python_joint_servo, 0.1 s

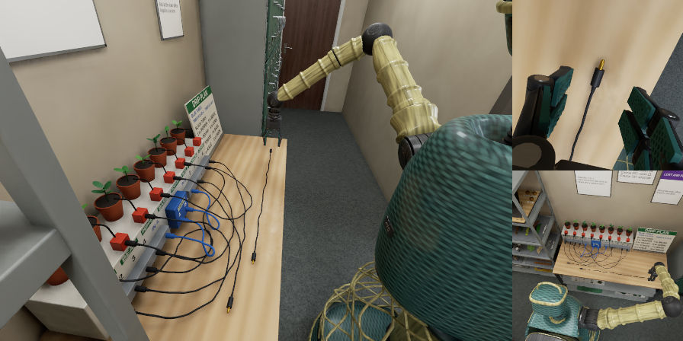R joints 162 53 -17 102 -55 -51 86, 586 -677 70, 0 0 -100, -100 -7 0, 65. Torso joints 562. Base. Camera 488 494 652, 13 -82 -55, -98 -17 3
arm.servo_j([2.820, 0.925, -0.294, 1.779, -0.953, -0.891, 1.493])
arm.gripper.move(0.065)
torso.move(0.562)
base.move(0.000, 0.000, 0.000)

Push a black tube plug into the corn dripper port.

arm.servo_j([2.808, 0.929, -0.288, 1.780, -0.958, -0.884, 1.503])
